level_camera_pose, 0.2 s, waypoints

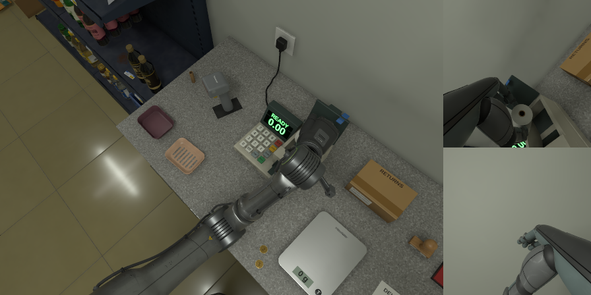R 272 242 145, -15 -14 98, 99 4 16, 114, tips 18 -13 147, 25 124 148, 5 125 149, -15 125 145, -33 123 122. L 182 794 375, -11 91 39, -71 20 -67, 27, tips 18 -25 148, 18 -86 149, 7 -54 74, -12 -51 67, -26 -50 61. Camera 960, -9 91 41, 99 10 0
R568560286485486598599504516114t500500500i500500500m500500500r500500500l500500500 L545698344489591539429520433027t500500500i500500500m500500500r500500500l500500500

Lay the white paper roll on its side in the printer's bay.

L546699343489591540429521433011t501481496i502518496m500500501l501500500
